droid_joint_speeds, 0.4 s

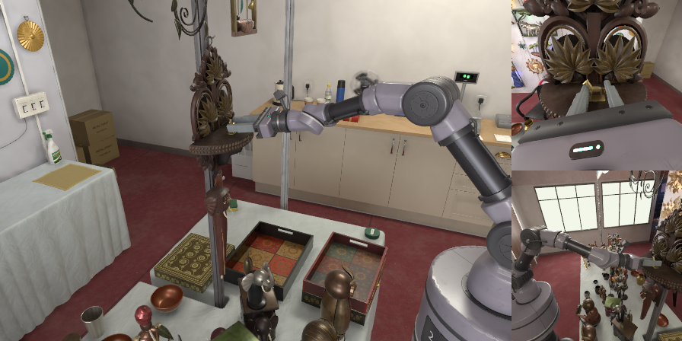R joints 64 37 79 -43 -24 36, 441 -670 1544, 66 -72 -20, -69 -69 23, 35. Torso joints 447. Camera 784 371 1914, -33 -84 -44, -93 37 -1

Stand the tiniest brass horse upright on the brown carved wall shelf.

[0.00, 0.00, 0.01, 0.01, 0.00, -0.01, 0.53, 0.000]
